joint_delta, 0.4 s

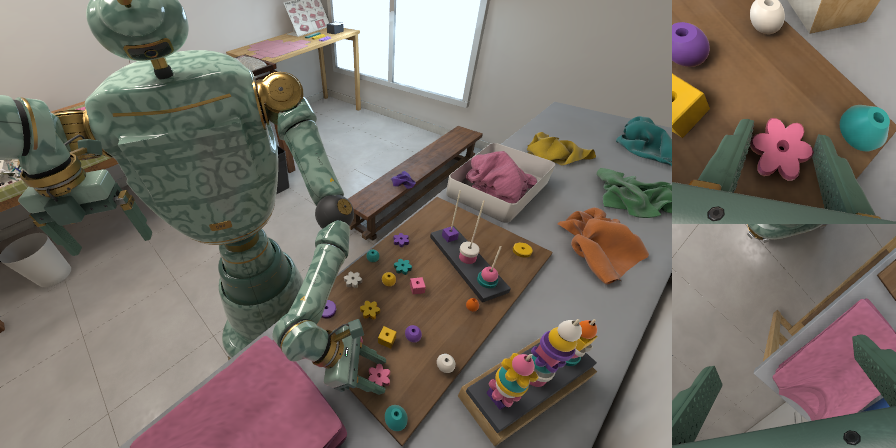R joints 126 32 -97 110 -98 110 -139, 398 -106 369, 0 0 -100, 0 100 0, 110. L joints 55 16 -57 57 38 -114 -38, 604 314 32, 27 69 -67, 94 -35 1, 50. Torso joints 346. Base. Camera 867 227 733, -72 10 -68, 22 97 -9

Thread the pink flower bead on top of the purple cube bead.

L436625571750567378487489 B500500500
